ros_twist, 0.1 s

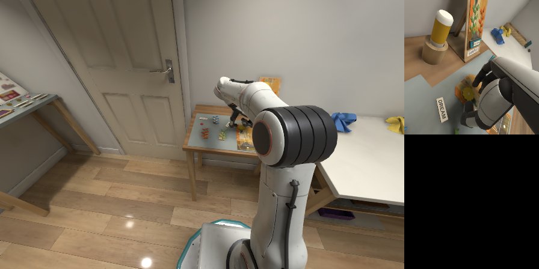R 661 11 18, 0 -1 -100, 30 -95 0, 26, tips 24 34 155, 23 100 157, 9 62 105, -14 57 94, -30 56 84. Base. Camera 24 166 536, 72 9 -69, 12 -99 0

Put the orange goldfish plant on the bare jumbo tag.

twist: {linear: {x: -0.049, y: 0.114, z: 0.031}, angular: {x: -0.04, y: 0.02, z: 1.12}}
gripper: {position: 0.023}
thumb: {thumb_x: 0.000, thumb_y: 0.000, thumb_z: 0.000}
index: {index_x: 0.000, index_y: 0.000, index_z: 0.000}
middle: {middle_x: 0.000, middle_y: 0.000, middle_z: 0.000}
ring: {ring_x: 0.000, ring_y: 0.000, ring_z: 0.000}
little: {little_x: 0.000, little_y: 0.000, little_z: 0.000}
cmd_vel: {linear: {x: 0.000, y: 0.000}, angular: {z: 0.00}}
